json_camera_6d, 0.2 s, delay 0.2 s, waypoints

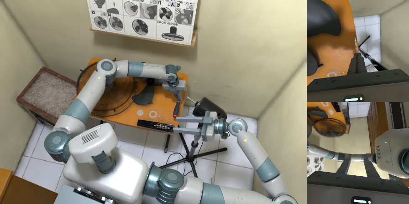R 108 101 1244, -92 -1 39, -27 74 -62, 48. L 157 -21 1695, 26 52 81, 93 9 -36, 4. Base. Camera 2259, -3 -44 -90
{"right": {"position": [0.108, 0.101, 1.244], "rotation": [0.279, 0.678, 0.680, -0.270, 0.735, -0.622], "gripper": 0.048}, "left": {"position": [0.157, -0.021, 1.695], "rotation": [0.259, -0.848, 0.462, 0.929, 0.088, -0.360], "gripper": 0.004}, "base": [0.000, 0.000, 0.000]}

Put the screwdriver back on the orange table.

{"right": {"position": [0.108, 0.101, 1.244], "rotation": [0.274, 0.683, 0.677, -0.278, 0.730, -0.624], "gripper": 0.048}, "left": {"position": [0.159, -0.002, 1.724], "rotation": [0.270, -0.853, 0.446, 0.925, 0.101, -0.367], "gripper": 0.000}, "base": [-0.001, 0.000, 0.000]}
